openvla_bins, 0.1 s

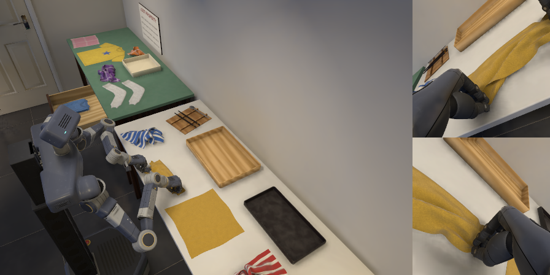R -182 296 1693, 6 71 70, 76 -49 43, 0, tips 15 29 125, 20 41 122, 4 45 123, -13 47 122, -28 49 109. L -382 200 1792, 11 69 71, -81 48 -34, 0, tips 15 -39 126, 21 -51 126, 5 -49 126, -12 -46 122, -27 -49 109. Base. Camera 2159, 0 -75 -66

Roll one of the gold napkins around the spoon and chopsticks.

128 128 128 128 128 128 20 127 127 128 128 128 128 128 128 128 128 128 128 128 128 128 128 128 128 128 128 128 0 128 128 128 128 128 128 128 128 128 128 128 128 128 128 128 128 128 128
